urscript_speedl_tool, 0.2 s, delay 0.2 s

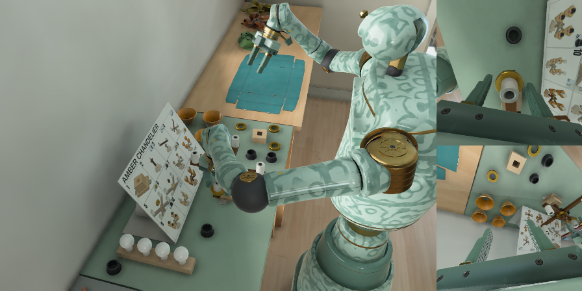R 124 724 1301, -43 88 -22, 46 0 -89, 64. L -25 909 838, 0 100 0, -85 0 53, 62. Base. Camera 1047, -2 66 76, 100 3 0

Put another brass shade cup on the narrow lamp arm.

speedl(in_tool([0.056, 0.049, 0.088, 0.07, 0.30, 0.18]), a=5) # right
rq_move(108) # right
speedl(in_tool([0.004, -0.001, -0.107, 0.00, 0.00, 0.00]), a=5) # left
rq_move(110) # left
set_base([0.000, 0.000, 0.00])
